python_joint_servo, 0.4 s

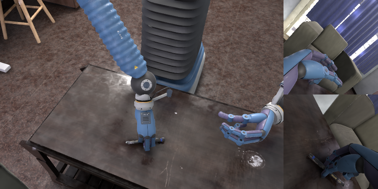R joints 100 0 -140 78 41 -30 96, 794 123 18, 3 -5 -100, 88 47 0, 8, tips 14 30 145, 24 53 143, 6 53 142, -9 36 58. L joints 49 65 -68 94 47 25 110, 771 348 245, 27 -96 4, -96 -27 0, 26, tips 15 -21 144, 24 -62 142, 7 -62 142, -9 -31 70. Torso joints 225. Camera 1203 262 807, -59 -23 -77, -37 93 0
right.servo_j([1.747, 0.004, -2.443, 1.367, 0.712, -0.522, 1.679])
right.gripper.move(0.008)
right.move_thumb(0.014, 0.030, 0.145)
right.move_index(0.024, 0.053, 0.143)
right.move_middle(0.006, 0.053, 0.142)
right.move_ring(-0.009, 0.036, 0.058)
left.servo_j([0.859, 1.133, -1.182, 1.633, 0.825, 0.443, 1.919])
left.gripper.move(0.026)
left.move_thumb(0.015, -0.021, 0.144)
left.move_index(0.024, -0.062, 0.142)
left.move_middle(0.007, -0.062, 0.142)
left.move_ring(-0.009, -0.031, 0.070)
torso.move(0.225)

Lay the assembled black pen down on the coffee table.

right.gripper.move(0.011)
right.move_thumb(0.014, 0.028, 0.145)
right.move_index(0.024, 0.054, 0.143)
right.move_middle(0.006, 0.055, 0.142)
right.move_ring(-0.009, 0.035, 0.058)
left.gripper.move(0.027)
left.move_thumb(0.015, -0.020, 0.144)
left.move_index(0.024, -0.062, 0.143)
